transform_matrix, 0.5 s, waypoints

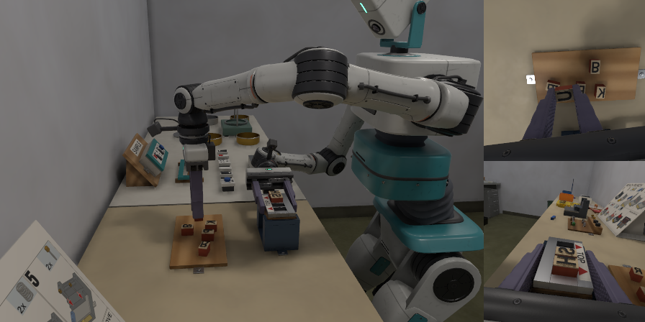R 364 107 88, -10 98 -17, 99 10 1, 70. L 559 171 112, -1 0 -100, 19 -98 0, 29. Base. Camera 456 997 505, 0 -95 -31, -100 0 0
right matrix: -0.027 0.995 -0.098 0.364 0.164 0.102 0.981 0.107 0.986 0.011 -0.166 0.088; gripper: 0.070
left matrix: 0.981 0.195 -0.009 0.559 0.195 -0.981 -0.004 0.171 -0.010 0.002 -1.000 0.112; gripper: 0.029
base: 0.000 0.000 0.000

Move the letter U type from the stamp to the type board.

right matrix: -0.022 0.995 -0.102 0.365 0.189 0.104 0.976 0.106 0.982 0.002 -0.191 0.070; gripper: 0.050
left matrix: 0.985 -0.173 -0.006 0.598 -0.173 -0.985 -0.003 0.183 -0.005 0.004 -1.000 0.041; gripper: 0.014
